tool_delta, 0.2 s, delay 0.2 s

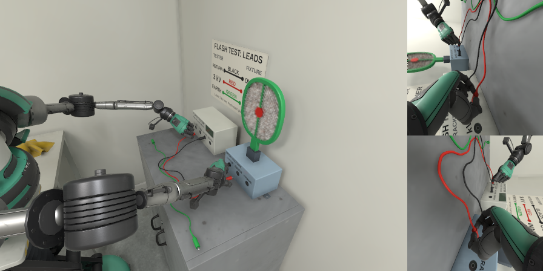R 95 567 566, 65 68 33, -45 1 89, 3, tips 19 34 106, 18 58 108, 6 46 62, -10 43 56, -22 42 51. L -56 563 876, 65 69 33, -46 0 89, 3, tips 18 -34 107, 18 -58 108, 6 -46 62, -10 -44 55, -22 -43 50. Base. Camera 1507, 0 54 84, 100 0 0

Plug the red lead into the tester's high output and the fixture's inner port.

R495502504499500499497t500511493i502490494m500500500r500500500l501500500 L496499503501500501497t500490494i503512492m500500500r500500500l501500500 B500500500
